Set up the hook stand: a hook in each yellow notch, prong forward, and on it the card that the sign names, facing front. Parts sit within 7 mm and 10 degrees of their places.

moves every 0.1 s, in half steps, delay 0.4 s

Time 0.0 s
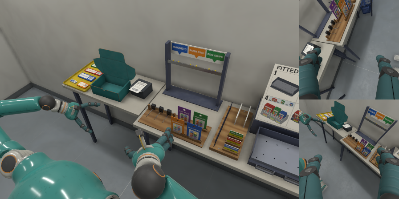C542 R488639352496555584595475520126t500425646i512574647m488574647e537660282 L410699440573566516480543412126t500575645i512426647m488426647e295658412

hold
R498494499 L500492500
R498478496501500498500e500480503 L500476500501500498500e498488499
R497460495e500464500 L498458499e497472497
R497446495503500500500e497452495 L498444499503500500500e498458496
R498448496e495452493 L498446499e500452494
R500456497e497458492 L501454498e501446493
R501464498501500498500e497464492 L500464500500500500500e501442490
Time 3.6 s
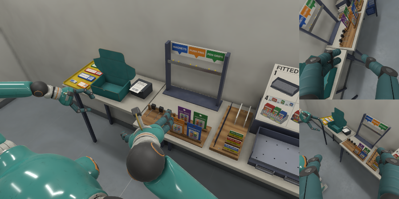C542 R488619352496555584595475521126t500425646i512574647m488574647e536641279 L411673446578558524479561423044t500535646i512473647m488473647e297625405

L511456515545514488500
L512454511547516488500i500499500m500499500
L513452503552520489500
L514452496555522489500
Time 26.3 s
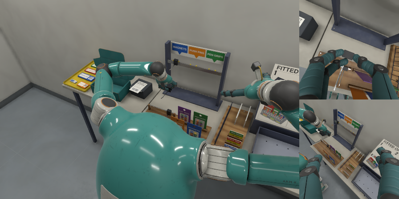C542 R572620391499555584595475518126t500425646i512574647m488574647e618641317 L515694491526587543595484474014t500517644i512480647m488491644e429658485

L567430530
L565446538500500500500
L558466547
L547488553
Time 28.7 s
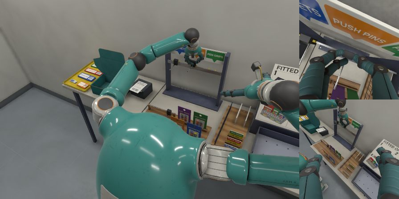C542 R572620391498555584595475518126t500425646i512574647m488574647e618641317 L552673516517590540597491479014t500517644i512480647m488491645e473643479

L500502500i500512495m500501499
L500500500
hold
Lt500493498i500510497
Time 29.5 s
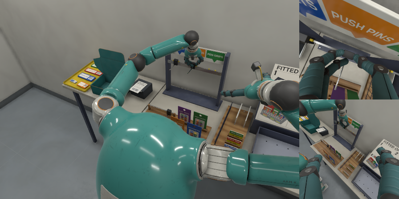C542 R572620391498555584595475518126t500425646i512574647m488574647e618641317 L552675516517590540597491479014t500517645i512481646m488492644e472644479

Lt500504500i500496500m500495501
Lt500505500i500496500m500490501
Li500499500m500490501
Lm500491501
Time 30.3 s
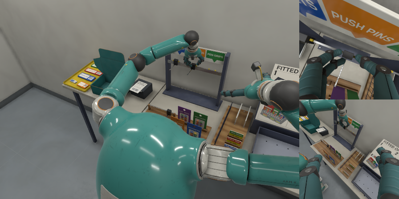C542 R572620391498555584595475518126t500425646i512574647m488574647e618641317 L552675516517590540597491479028t500524645i512475647m488482645e472644479

L477464472m500498500
L458478450501500497500
L441494434503502497500
L433504425503502497500
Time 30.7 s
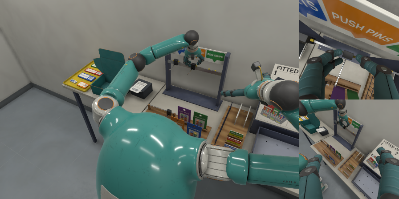C542 R572620391498555584595475518126t500425646i512574647m488574647e618641317 L552673516517590540597491479031t500525645i512476647m488477646e472642479

L431512419503502497500e426494515
L431516419e426480508
L433528423501502497500e429482505
L435546430500502496500e437500504
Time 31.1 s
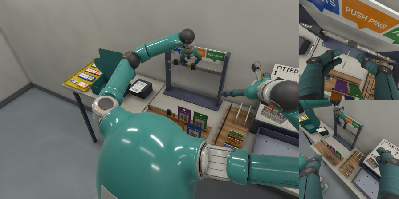C542 R572620391498555584595475518126t500425646i512574647m488574647e618641317 L543669505519589541597490478034t500526645i512475647m488476646e459643483

L445568444501502497500
L455582459501500497500
L463594469501500497500
L467598476503502497500
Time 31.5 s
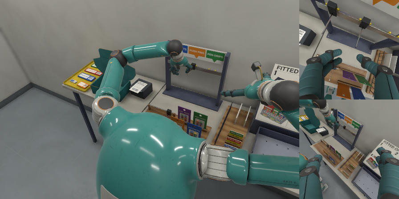C542 R572620391498555584595475518126t500425646i512574647m488574647e618641317 L528673488522587544596487476034t500526645i512475647m488476646e444640484

L471600479503502497500
L471600479501502497500
L473596480501502497500
L475592484503502497500
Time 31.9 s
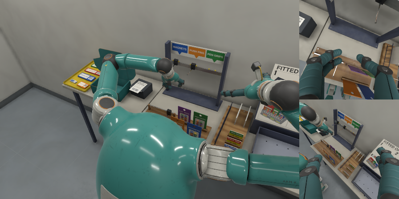C542 R572620391498555584595476518126t500425646i512574647m488574647e618641317 L519691479525586545596485475034t500526645i512475647m488476646e436650485

L485578489
L494558496
L500532500
hold
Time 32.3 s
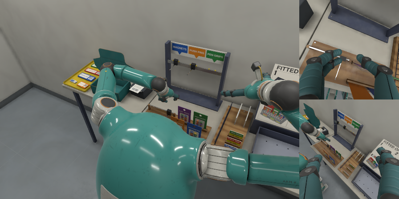C542 R572619391498555584595475518126t500425646i512574647m488574647e618641317 L513712475528584546595483474034t500526645i512475647m488476646e431663484

L500500500
hold
L500502500
L501516502e500502500
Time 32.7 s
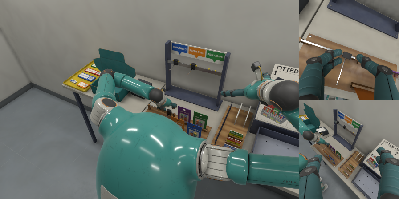C542 R572619391498555584595475518126t500425646i512574647m488574647e618641317 L512723474528584547595483473034t500526645i512475647m488476646e430668484

L499532503
L498536501
L500532500
L500520500
hold
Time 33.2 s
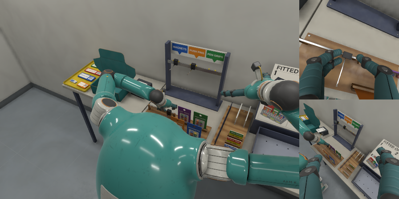C542 R572619391498555584595475518126t500425646i512574647m488574647e618641317 L511726475528584547595483473034t500526645i512475647m488476646e430669483

hold
Lt500497500i500503500m500503500
Lt500489500i500510500m500510500
Lt500497500i500503500m500502500
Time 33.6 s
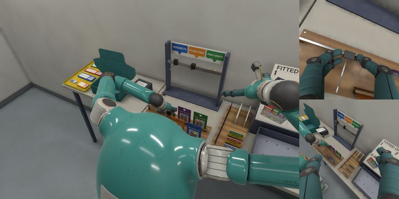C542 R572619391498555584595475518126t500425646i512574647m488574647e618641317 L511730474528584547595483473034t500526645i512475647m488476646e430672483

Lt500493498i500506499m500505499
Lt500490496i500508497m500507498
Lt500489496i500509497m500509498
Lt500491497i500509497
Li500510497
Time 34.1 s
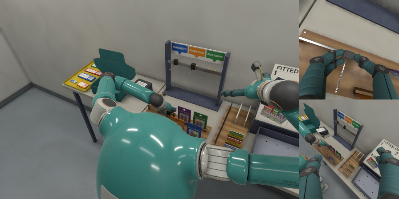C542 R572620391498555584595475518126t500425646i512574647m488574647e618641317 L511730474528584547595483473023t500521646i512480647m488481646e430672483

hold
Li500511497
hold
L500498500
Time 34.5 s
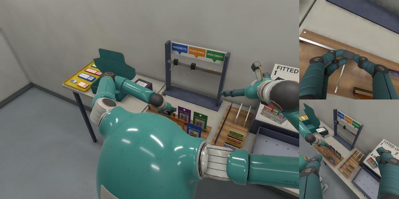C542 R572620391498555584595475518126t500425646i512574647m488574647e618641317 L511730475528584547595483473016t500518644i512481646m488489644e430672483

L502480499
L501460497501500497500
L501448497
L501442502
L505428509
L510414515
L520406518498500501500e515436505
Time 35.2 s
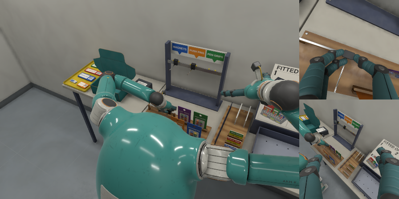C542 R572619391498555584595475518126t500425646i512574647m488574647e618641317 L512725474529583547595482473015t500517644i512481647m488489644e430668484

L531406520e526436505
L552414519499500503500
L568428517
L580436515498500501500
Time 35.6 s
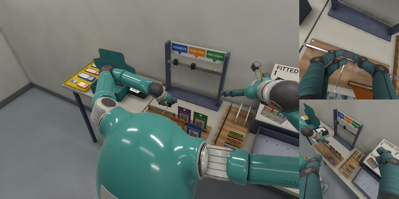C542 R572619391498555584595475518126t500425646i512574647m488574647e618641317 L513711476529583547595482473015t500517644i512481647m488489644e430661485

L585444515
L588444514
L588446514500500500500
L588446514
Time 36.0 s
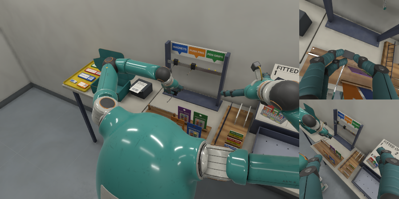C542 R572619391498555584595475518126t500425646i512574647m488574647e618641317 L525691480528584546595483473015t500517644i512481647m488489644e444649485

L589446516500500500500
L587446515
L585448515500500500500
L578460526
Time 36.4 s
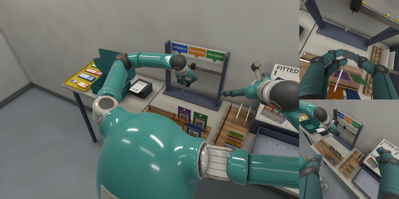C542 R572619391499555584595475518126t500425646i512574647m488574647e618641317 L542681483527585545595483474015t500517644i512481647m488489644e457644484

L570476538499500498500
L554494548
L541506553
L532512550t500493498i500512496m500501500
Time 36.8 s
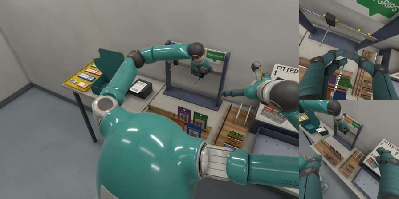C542 R572619391499555584595475518126t500425646i512574647m488574647e618641317 L563668487527586544595484474015t500517644i512481647m488489644e478636475

L525510544
L514506527
hold
L501500502
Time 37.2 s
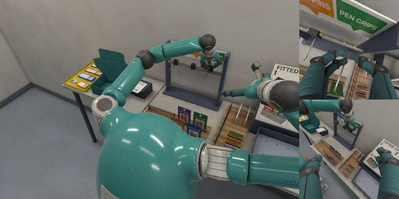C542 R572620391499555584595475518126t500425646i512574647m488574647e618641317 L573667495527586544595484474015t500517644i512481647m488489644e485636471

hold
hold
hold
L500504500500498504500
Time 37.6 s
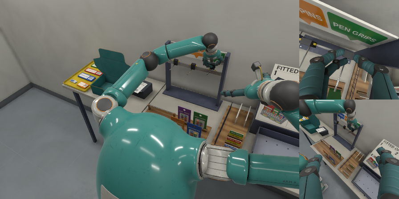C542 R572619391498555584595475518126t500425646i512574647m488574647e618641317 L576669501527586544595483474015t500517645i512481647m488490644e488637469

L503508501496496508500
L504512499496496508500
L502512499498496505500
L500512500499498503500
L500512500
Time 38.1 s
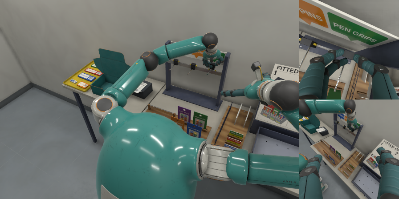C542 R572619391498555584595475518126t500425646i512574647m488574647e618641317 L576669501525586544596485475015t500517645i512481647m488490644e490636467

L500512500
L500512500
L498512501
L498512501
